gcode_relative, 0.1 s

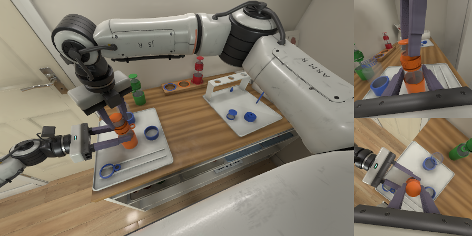R 465 76 1024, 18 11 -98, 51 -86 -1, 42. L 468 73 949, 14 -95 -27, -99 -15 0, 56. Base. Head -20 49. Camera 142 -28 1342, 62 -23 -75, -34 -94 0

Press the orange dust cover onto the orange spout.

T1 G91 G1 X0.3 Y-0.3 Z-1.4 A0.0 B0.0 C0.0 S30.6
T2 G91 G1 X0.0 Y0.0 Z0.0 A0.0 B0.0 C0.0 S46.7
